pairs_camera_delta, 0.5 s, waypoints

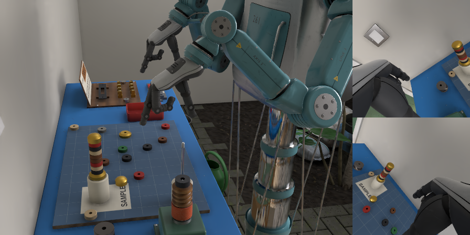R -45 -151 1161, -1 91 42, -93 15 -35, 72, tips 15 -12 123, 16 105 124, 6 44 74. L -18 -2 868, -1 91 42, 93 -15 35, 72, tips 15 12 123, 16 -106 124, 6 -44 74. Base. Camera 696, 1 -91 -42

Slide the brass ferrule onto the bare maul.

R: position x=-36 y=+4 z=+55 rotation rx=-6.0 ry=+4.0 rz=-0.5 grip=-24 thumb thumb_x=+0 thumb_y=+18 thumb_z=+1 index index_x=+0 index_y=-18 index_z=+1 middle middle_x=+0 middle_y=-1 middle_z=+0 | L: position x=-26 y=-6 z=-9 rotation rx=+5.4 ry=-0.9 rz=+2.1 grip=-24 thumb thumb_x=+0 thumb_y=-18 thumb_z=+1 index index_x=+0 index_y=+18 index_z=+1 middle middle_x=+0 middle_y=+0 middle_z=+0 | base forward=+0 left=+0 turn_left=+0.0
